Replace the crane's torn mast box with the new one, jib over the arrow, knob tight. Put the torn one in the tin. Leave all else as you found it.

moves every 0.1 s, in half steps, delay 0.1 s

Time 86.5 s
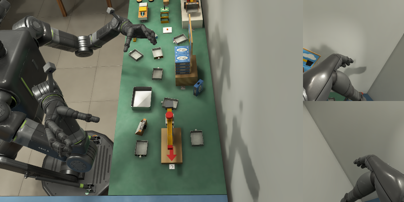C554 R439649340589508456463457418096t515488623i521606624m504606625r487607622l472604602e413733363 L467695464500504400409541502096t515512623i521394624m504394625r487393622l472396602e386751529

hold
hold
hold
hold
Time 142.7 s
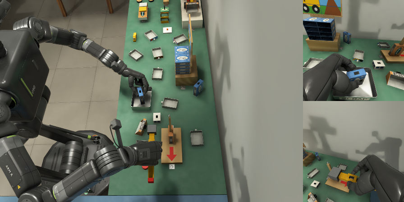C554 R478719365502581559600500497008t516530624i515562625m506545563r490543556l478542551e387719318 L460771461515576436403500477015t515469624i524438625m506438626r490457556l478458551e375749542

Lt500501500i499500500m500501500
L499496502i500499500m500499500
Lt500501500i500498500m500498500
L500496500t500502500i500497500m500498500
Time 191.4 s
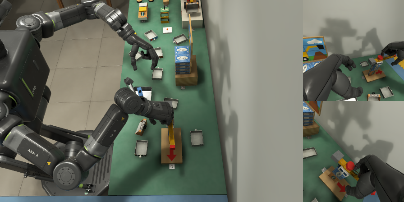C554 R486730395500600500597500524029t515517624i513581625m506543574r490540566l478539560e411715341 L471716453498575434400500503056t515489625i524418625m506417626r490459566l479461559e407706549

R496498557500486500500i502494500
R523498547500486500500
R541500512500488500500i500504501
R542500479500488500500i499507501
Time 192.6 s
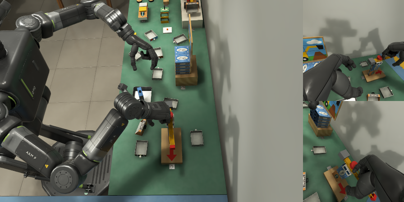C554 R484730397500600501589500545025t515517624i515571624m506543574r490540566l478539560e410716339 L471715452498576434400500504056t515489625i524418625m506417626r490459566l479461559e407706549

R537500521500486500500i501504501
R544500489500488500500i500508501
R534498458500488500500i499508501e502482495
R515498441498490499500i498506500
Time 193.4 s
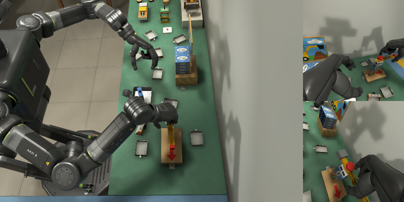C554 R489730393500600500581500559033t515518625i512588625m506543574r490540566l478539560e411713340 L471716453498575434400500503056t515489625i524418625m506417626r490459566l479461559e407706549

R469498554502486501500i503483500
R487498569501480503500i504482499
R513500560501476503500i503492499
R543500517497484501500i501504501
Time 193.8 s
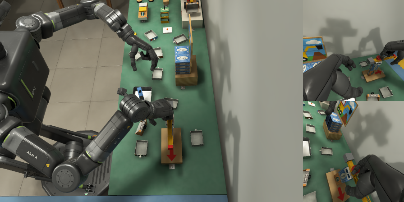C554 R486730399500600500577499564021t515517624i516564623m506543574r490540566l478539560e411714340 L470715452498576435400500504056t515489625i524418625m506417626r490459566l479461559e407706549

R547504497i500507502
R536504494i498511502
R525504494500500500500i497515503
R511500500i497508501
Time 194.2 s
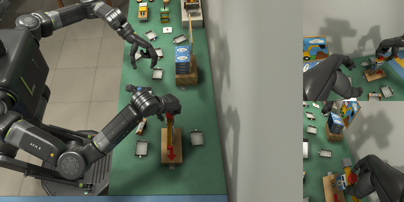C554 R493731402500600500573500568025t515518625i516573625m506543574r490540566l478539560e415712347 L471716454498575434400500503056t515489625i524418625m506417626r490459566l479461559e406706549

Ri499502500
hold
hold
hold
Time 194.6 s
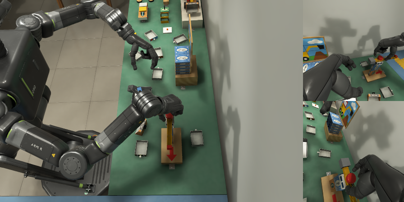C554 R494730402500600500573500568027t515517624i515577625m506543574r490540566l478539560e416711348 L471716453498575434400500503056t515489625i524418625m506417626r490459566l479461559e407706549

hold
hold
Rt500504500i500497500
Rt500506500i500495500
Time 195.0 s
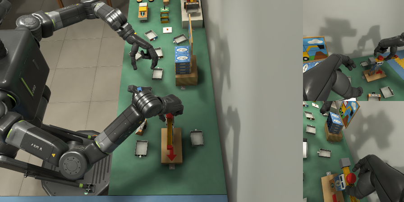C554 R494731402500600500573500568026t515518625i515576625m506543574r490540566l478539560e416711348 L471716453498575434400500503056t515489625i524418625m506417626r490459566l479461559e407706549

Ri500495500
Rt500505500i500495500
Rt500504500i500495500
Rt500504500i500495500
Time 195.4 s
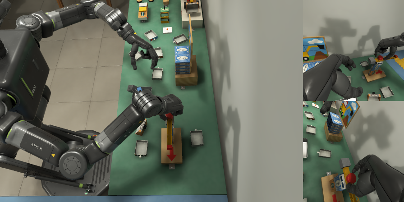C554 R494731402500600500573500568018t515524625i515571626m506543574r490540566l478539560e416711348 L471716453498575434400500503056t515489625i524418625m506417626r490459566l479461559e407706549

Rt500505500i500494500
Rt500501500i500497500
Rt501507498i501492498r500500499l501500499
Rt501515496i502485496m500500497r500500497l501500497
R498498499501504498500t502520493i503480493
R497498501501524498500t502520494m500500497r500500497l501500497
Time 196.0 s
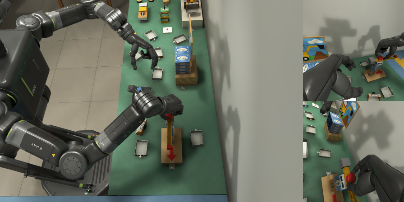C554 R494731402500600500573500568012t515527624i516566626m506543572r490540564l479539558e416711348 L471716453498575434400500503056t515489625i524418625m506417626r490459566l479461559e407706549

R498498499500546500500t502521494i502480493m500500497r500500497l501501497
R498496499500560500500m500500497r500500497
R498498499500564500500t505521494m500500497r500500497l500500498
R500498496500564500500t507522494i503481494m500500497r500501497l500500498
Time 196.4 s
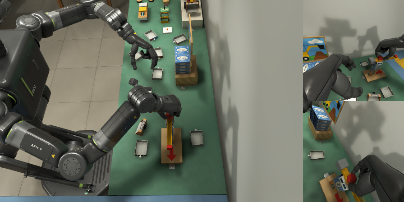C554 R494731403500600501592500540012t511528624i515565625m506543568r490540560l479540554e416713348 L471716454498575434400500503056t515489625i524418625m506417626r490459566l479461559e407706549

R501498494500562500500
R500496491498550499500t509521494m500500497r500501498l500501498
R497498497500484500500
hold
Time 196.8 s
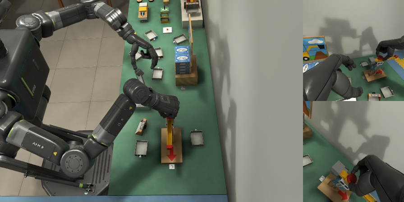C554 R494731402500600500599500512011t510528624i516565625m506543565r491541557l479540552e416713350 L471716454498575434400500503056t515489625i524418625m506417626r490459566l479461559e407706549

Rt511521494m500501499r499501499l500501499
hold
hold
R497500503t504513497i501488497
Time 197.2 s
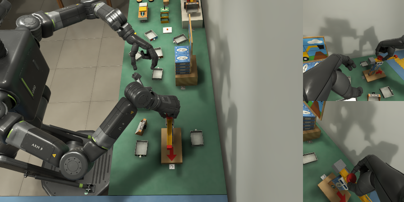C554 R494731402500600501596500528012t514528624i516566625m506544563r490541556l478541551e416713348 L471716453498575434400500503056t515489625i524418625m506417626r490459566l479461559e407706549

R497502503t501502500i500498500
Rt500499500i500501500
Rt501499500i500501500
R498500499t501498500i500501500
R498496499t501498500i501502500
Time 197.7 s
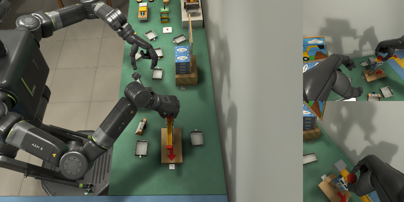C554 R494731403500600501596500528015t513526625i515568626m506544563r490541556l478541551e416713348 L471716453498575434400500503056t515489625i524418625m506417626r490459566l479461559e407706549

R498486499t501492500i500507500m500499503r500500502l500499501
R496472498t501488500i500512500m500500506r500499504l500499503
R492448494503502499500t501485500i499515500m500500506l501497504
R484430486506504501500t501489500m500500506r500499506l501499505
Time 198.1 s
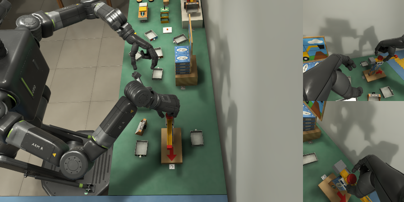C554 R494729403500600501596500528026t514518625i516575626m506544567r490541558l478540552e416713349 L471716453498575434400500503056t515489625i524418625m506417626r490459566l479461559e407706549

R463430466517510501500m500500505
R438446446527516503500r500500504l500500503
R423460431533520504500m500500502
R418466428535520505500r500500502l500500502
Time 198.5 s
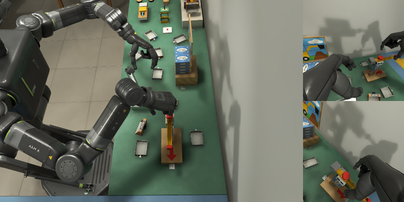C554 R488718398500599511598498522042t515508625i515586626m506544573r490540564l479539558e414711343 L471716454498575434400500503056t515489625i524418625m506417626r490459566l479461559e407706549

R420470429535520505500r500500501
R421472432534520507500
R424472435532520506500e423512431
R428474441531518505500
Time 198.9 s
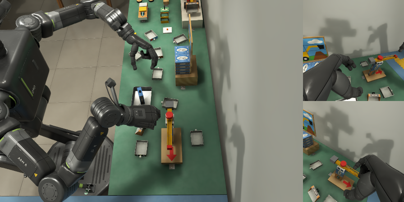C554 R473711385500594533600497508042t515507625i515586626m506544574r490540566l478539559e401716328 L471716453498575434400500503056t515489625i524418625m506417626r490459566l479461559e407706549

R441478452526514505500
R458484466518510504500
R479490484
R491496496
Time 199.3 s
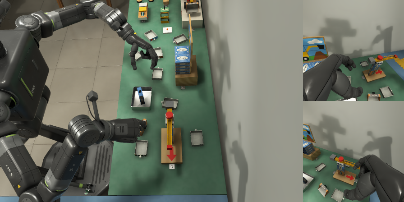C554 R461707376502587549600499496042t515507625i515586626m506544574r490540566l478539559e387717317 L471716453498575434400500503056t515489625i524418625m506417626r490459566l479461559e407706549

hold
hold
hold
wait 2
R499498502
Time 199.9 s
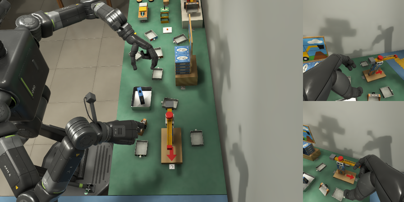C554 R461707375502587550600500496042t515507625i515586626m506544574r490540566l478539559e387717317 L471716453498575434400500503056t515489625i524418625m506417626r490459566l479461559e407706549

R499498502502500501500
hold
hold
hold
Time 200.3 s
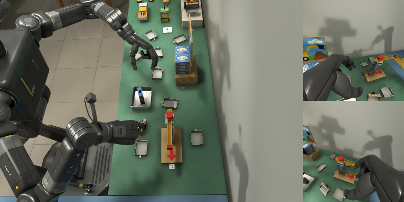C554 R461707376502586550600500496042t515507625i515586626m506544574r490540566l478539559e387717317 L471716453498575434400500503056t515489625i524418625m506417626r490459566l479461559e407706549

hold
hold
hold
hold
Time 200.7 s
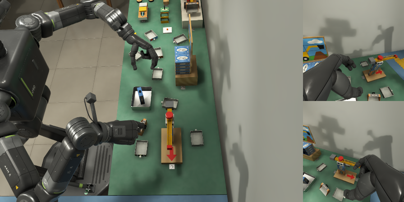C554 R461707376502586550600500496042t515507625i515586626m506544574r490540566l478539559e387717317 L471716453498575434400500503056t515489625i524418625m506417626r490459566l479461559e407706549

hold
hold
hold
hold
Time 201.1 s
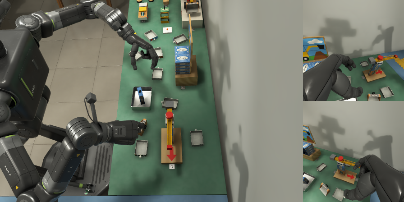C554 R461707376502586550600500496042t515507625i515586626m506544574r490540566l478539559e387717317 L471716453498575434400500503056t515489625i524418625m506417626r490459566l479461559e407706549

done
